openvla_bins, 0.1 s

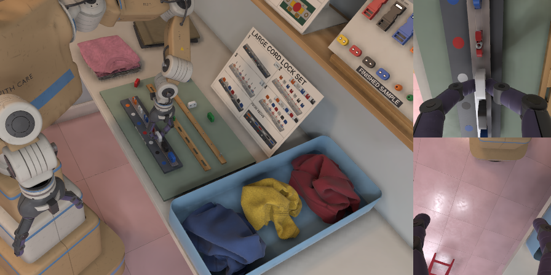R -325 184 849, -15 64 75, 63 -53 57, 126, tips 0 -74 146, 0 74 147. L -169 -7 1442, -18 66 73, 84 -28 46, 4, tips 0 9 144, 0 -11 145. Base. Camera 1153, 14 -64 -75

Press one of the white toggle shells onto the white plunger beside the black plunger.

128 128 128 128 128 128 255 128 128 128 128 128 128 129 127 127 128 128 128 0 128 128 128 128 128 128 128 128 128
